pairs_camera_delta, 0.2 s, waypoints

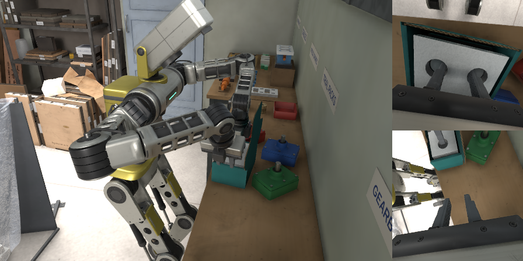R 86 91 876, 15 57 81, 93 19 -31, 29. L 157 83 1171, -1 88 48, 37 -44 82, 46. Base. Camera 718, 1 -88 -47

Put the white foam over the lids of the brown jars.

R: position x=+0 y=+0 z=+0 rotation rx=-0.1 ry=-0.1 rz=-0.2 | L: position x=+0 y=+2 z=+1 rotation rx=+0.0 ry=-0.5 rz=-0.2 grip=-4 | base forward=+0 left=+0 turn_left=+0.0
